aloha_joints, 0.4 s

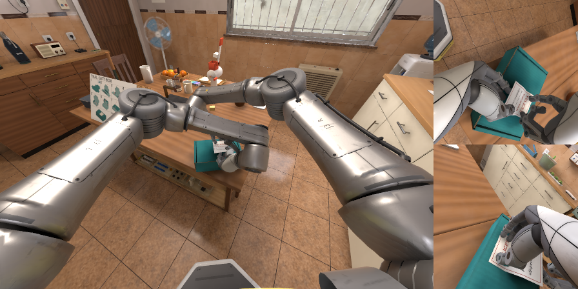R joints 94 20 -101 56 -94 99 -39, 671 -71 90, 1 -1 -100, 3 -100 2, 33, tips 15 27 134, 26 76 135, 7 76 135, -11 43 72. L joints 92 10 -90 91 -125 98 78, 574 -83 112, 95 -5 -32, 25 -55 80, 20, tips 16 -35 134, 26 -74 136, 7 -69 136, -11 -44 71. Torso joints 653. Base. Head -5 44. Camera 135 -7 595, 71 -6 -70, -8 -100 0
[1.605, 0.173, -1.570, 1.582, -2.182, 1.711, 1.367, 0.20, 0.016, -0.035, 0.134, 0.026, -0.074, 0.136, 0.007, -0.069, 0.136, -0.011, -0.044, 0.071, 1.649, 0.346, -1.765, 0.985, -1.643, 1.726, -0.679, 0.32, 0.015, 0.027, 0.134, 0.026, 0.076, 0.135, 0.007, 0.076, 0.135, -0.011, 0.043, 0.072, 0.653, 0.000, 0.000, 0.000, -0.085, 0.775]

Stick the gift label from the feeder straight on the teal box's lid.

[1.608, 0.166, -1.566, 1.609, -2.176, 1.732, 1.393, 0.18, 0.016, -0.035, 0.134, 0.026, -0.072, 0.136, 0.007, -0.067, 0.135, -0.011, -0.044, 0.071, 1.639, 0.328, -1.776, 0.965, -1.649, 1.728, -0.683, 0.40, 0.014, 0.018, 0.135, 0.026, 0.076, 0.135, 0.007, 0.076, 0.136, -0.011, 0.043, 0.072, 0.652, 0.000, 0.000, 0.000, -0.085, 0.775]
